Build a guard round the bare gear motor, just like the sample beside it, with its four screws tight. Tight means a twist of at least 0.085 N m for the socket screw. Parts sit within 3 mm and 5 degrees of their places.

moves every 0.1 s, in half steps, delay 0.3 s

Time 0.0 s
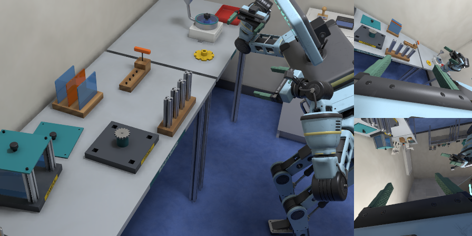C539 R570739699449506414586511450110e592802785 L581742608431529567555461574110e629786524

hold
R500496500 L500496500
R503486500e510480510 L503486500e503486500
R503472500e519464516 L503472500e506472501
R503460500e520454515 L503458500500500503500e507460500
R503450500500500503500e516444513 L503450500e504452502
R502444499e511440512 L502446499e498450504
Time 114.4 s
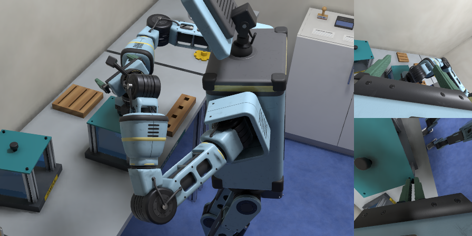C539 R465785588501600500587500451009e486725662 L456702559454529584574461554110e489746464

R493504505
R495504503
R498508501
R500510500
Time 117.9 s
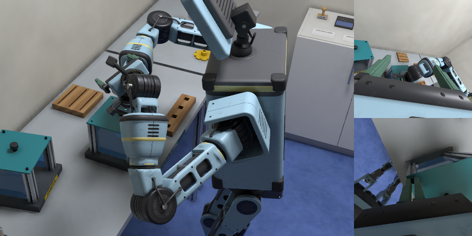C539 R463789589500600501421500562009e486720661 L456702559454529584575461554110e489746464

R498500501500610500500
R500500500500612500500e504482495
R500500500498610501500
R500500500498610501500
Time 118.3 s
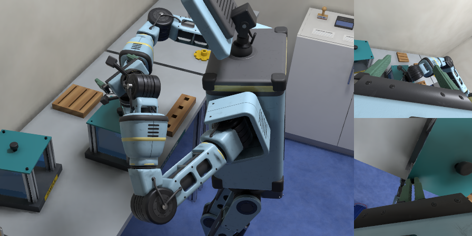C539 R463789589500600501492499600009e486718660 L456702559454529584574461554110e489746464

R500500500500610500500e503482493
R499500498500610500500
R499500498500606500500
R500500500498586501500e503482493
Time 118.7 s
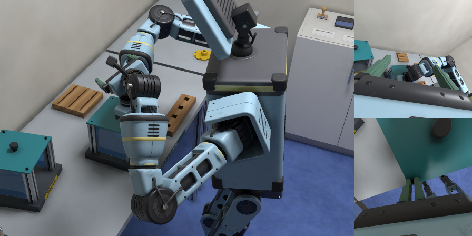C539 R463789590500600500567500574009e487714659 L456702559454529584574461554110e490746464

R500500500498564501500
R498500501500534500500
R498500501500512500500
hold
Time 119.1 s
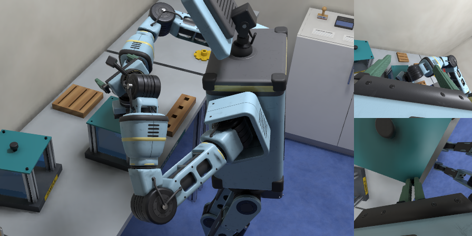C539 R463789589500600500599500513009e488710658 L456702559454529584574461554110e489746464

hold
R500500500501500502515
R500500500501500502509
R499500498500500500500
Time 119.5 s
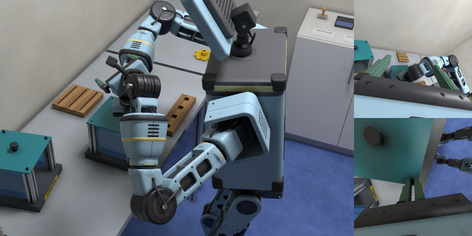C539 R463789589501600500600499503009e488710658 L456702559454529584574461554110e489746464

hold
R500498500
R501486502
R501472502
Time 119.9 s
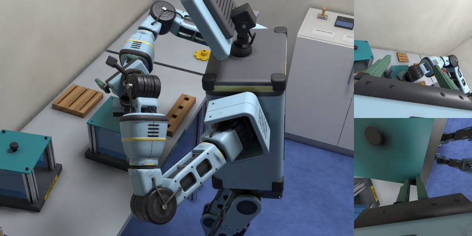C539 R463789589500600500600500502018e488710658 L456702559454529584574461554110e489746464

R501450504500496500500
R502436513500492500500
R504442537500482500500
R505462563500468500506e521482561
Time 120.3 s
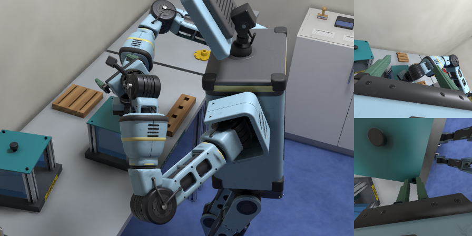C539 R463785590500600500600500503018e489707659 L456702559454529584574461554110e489746464

R506486589500456500500e525494580
R509504604500450500500e529506592
R511516610502446499500
R511514610502444499500
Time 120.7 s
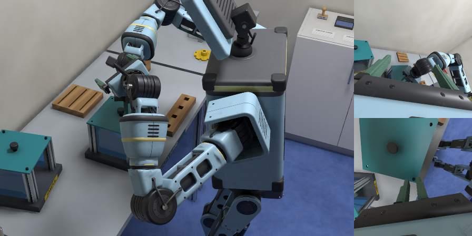C539 R464774599499600500598501521023e493703672 L456702559454529584575461554110e490746464

R511512610500444500500
R511512610500444500500
R512512611502444499500e558518582
R511514610502444499500e562516574
